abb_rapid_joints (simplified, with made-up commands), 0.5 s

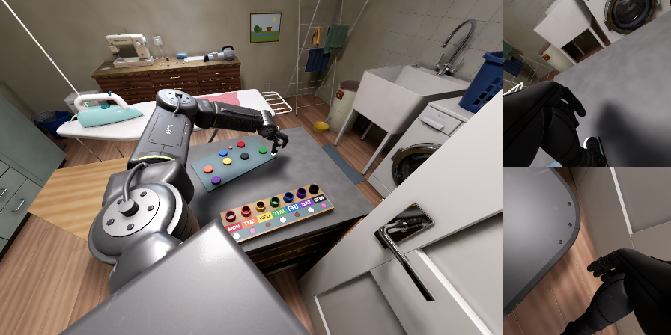R joints 1 15 -110 22 -34 -18 141, 41 -261 355, -49 -8 -87, 87 -2 -49, 81, tips 13 -10 103, 18 89 104, 3 90 105, -11 90 102, -24 88 86. L joints 92 65 -115 85 72 -34 34, 585 407 858, 0 -1 -100, -100 -2 0, 20, tips 13 -17 90, 14 -61 91, 5 -37 62, -9 -33 55, -18 -33 50. Torso joints 692. Base. Head 48 47. Camera 105 61 1362, 46 51 -73, 74 -67 0
T_ROB_R: MoveAbsJ [0.9,14.7,-109.7,22.3,-34.1,-18.2,141.2], v10, fine, tool0;
T_ROB_R: g_MoveTo 80.6;
T_ROB_R: Set_thumb [12.5,-10.4,103.3];
T_ROB_R: Set_index [17.7,89.0,104.3];
T_ROB_R: Set_middle [3.3,89.7,105.3];
T_ROB_R: Set_ring [-10.5,90.0,102.2];
T_ROB_R: Set_little [-23.7,87.9,85.7];
T_ROB_L: MoveAbsJ [92.4,65.3,-114.9,85.0,71.9,-33.9,34.4], v10, fine, tool0;
T_ROB_L: g_MoveTo 19.7;
T_ROB_L: Set_thumb [13.1,-16.9,90.1];
T_ROB_L: Set_index [13.7,-61.4,91.3];
T_ROB_L: Set_middle [5.3,-37.0,62.0];
T_ROB_L: Set_ring [-8.8,-33.3,55.3];
T_ROB_L: Set_little [-18.3,-33.0,49.6];
Set_torso [691.9];
Set_base [0.0,0.0,0.0];
Set_head [48.1,46.8];

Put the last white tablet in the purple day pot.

T_ROB_R: MoveAbsJ [0.9,14.8,-109.8,22.5,-34.1,-18.3,141.2], v10, fine, tool0;
T_ROB_R: Set_thumb [12.5,-10.3,103.3];
T_ROB_R: Set_index [17.8,89.0,104.3];
T_ROB_R: Set_ring [-10.6,89.9,102.2];
T_ROB_L: MoveAbsJ [86.5,61.1,-114.6,71.6,73.1,-29.9,37.9], v150, fine, tool0;
T_ROB_L: g_MoveTo 16.9;
T_ROB_L: Set_thumb [13.0,-18.9,90.1];
T_ROB_L: Set_index [13.9,-58.0,90.3];
T_ROB_L: Set_middle [5.3,-36.1,60.6];
T_ROB_L: Set_ring [-8.7,-33.6,54.0];
T_ROB_L: Set_little [-17.9,-33.1,48.3];
Set_base [-0.1,0.0,0.0];
